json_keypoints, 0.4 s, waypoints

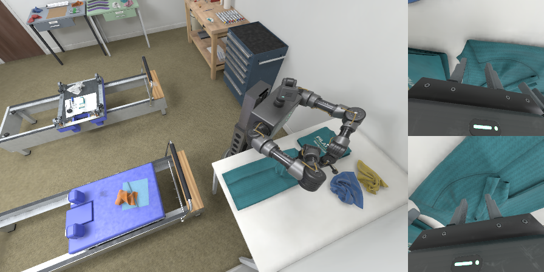R 372 -113 874, 0 -1 -100, -71 -71 1, 41. L 491 8 878, -1 0 -100, -49 -87 0, 43. Base. Camera 269 -890 2081, -40 37 -84, 71 71 -2
{"right": {"points": [372.4, -112.1, 994.1, 393.6, -91.6, 873.9, 350.8, -134.4, 874.3]}, "left": {"points": [492.1, 8.2, 998.4, 476.0, -18.8, 878.5, 506.9, 35.6, 878.4]}, "base": [0.0, 0.0, 0.000]}

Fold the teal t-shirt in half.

{"right": {"points": [333.6, 32.7, 985.0, 347.8, 58.6, 864.8, 318.9, 5.5, 865.1]}, "left": {"points": [509.4, 1.2, 985.4, 496.4, -26.0, 865.5, 521.0, 28.2, 865.3]}}
